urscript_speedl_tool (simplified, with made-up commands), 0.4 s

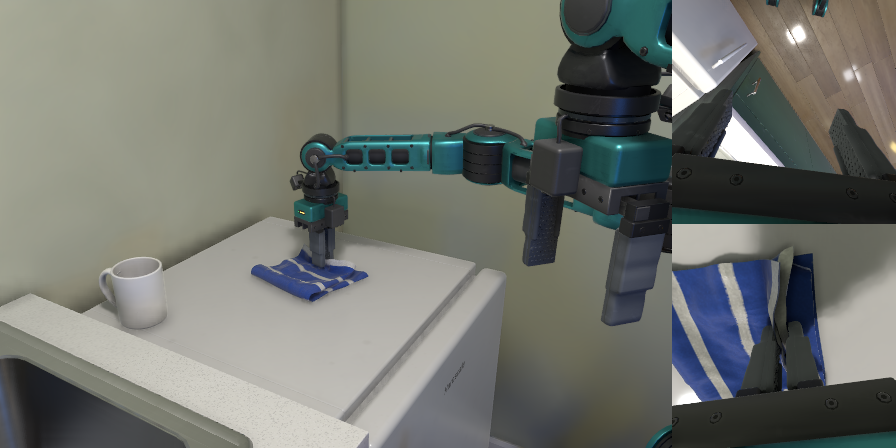R -32 486 1027, 0 100 0, 72 0 69, 12. L 194 222 428, 0 100 0, 28 0 -96, 94. Camera 511, -1 38 93, 100 1 0

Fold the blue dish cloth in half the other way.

right: speedl(in_tool([0.000, -0.001, -0.003, 0.00, 0.00, 0.00]), a=5)
right: rq_move(251)
left: speedl(in_tool([0.000, 0.000, 0.000, 0.00, 0.00, 0.00]), a=5)
left: rq_move(0)
